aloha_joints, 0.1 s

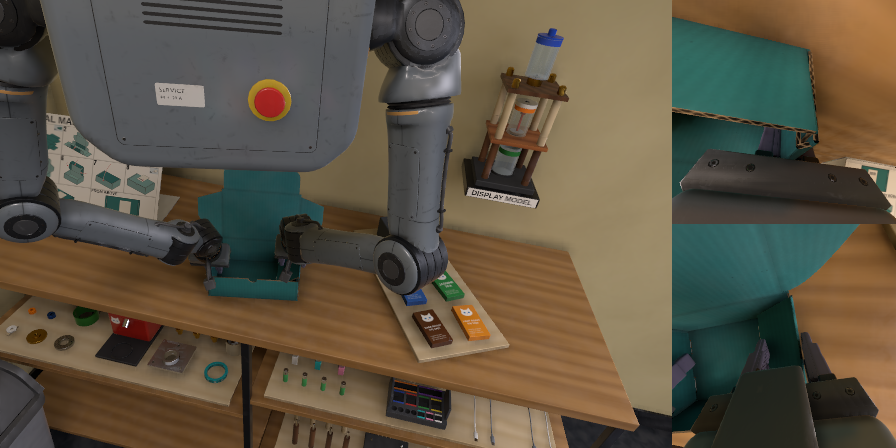R joints -18 10 -35 91 28 -41 17, 344 -126 67, 52 -2 -86, -9 -100 -4, 47. L joints 6 20 -68 77 21 -45 49, 363 81 26, 50 -4 -86, 8 100 0, 14. Torso joints 681. Base. Camera -571 -55 836, 81 -15 -57, -12 -99 10
[0.097, 0.353, -1.180, 1.346, 0.367, -0.790, 0.849, 0.15, -0.320, 0.169, -0.603, 1.585, 0.487, -0.712, 0.295, 0.50, 0.681, 0.000, 0.000, 0.000]

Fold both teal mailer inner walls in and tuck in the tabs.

[0.097, 0.349, -1.190, 1.332, 0.383, -0.774, 0.848, 0.13, -0.297, 0.154, -0.614, 1.503, 0.508, -0.670, 0.291, 0.50, 0.680, 0.000, 0.000, 0.000]
